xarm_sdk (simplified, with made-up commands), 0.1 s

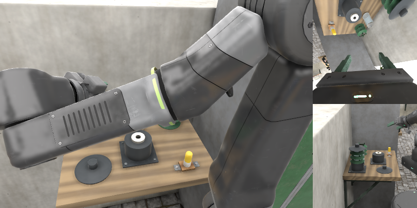R 398 86 321, 31 -83 -47, 93 16 34, 85. Camera 19 290 596, 61 -56 -56, -64 -77 6
arm.set_servo_cartesian([397.7, 86.1, 320.7, 143.7, 54.4, 68.7])
arm.set_gripper_position(654)

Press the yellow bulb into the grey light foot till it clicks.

arm.set_servo_cartesian([397.4, 51.7, 296.6, 151.6, 49.8, 70.4])
arm.set_gripper_position(430)
